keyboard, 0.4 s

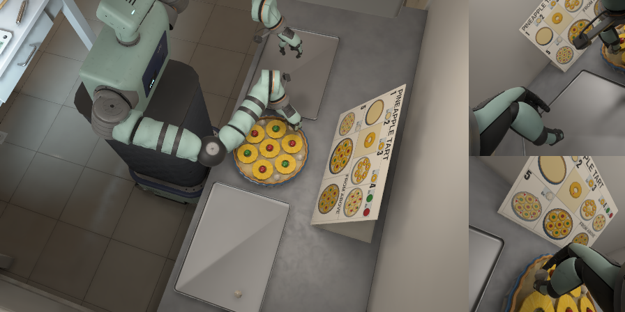R 84 1236 624, -1 100 -1, 66 0 -75, 10, tips 13 24 104, 13 56 105, 5 36 59. L 89 1159 865, -1 100 0, -95 0 32, 24, tips 13 -14 105, 13 -65 106, 5 -37 62. Base. Camera 1293, -9 92 39, 100 9 0

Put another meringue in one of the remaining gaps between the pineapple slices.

R> f1 w1 x10
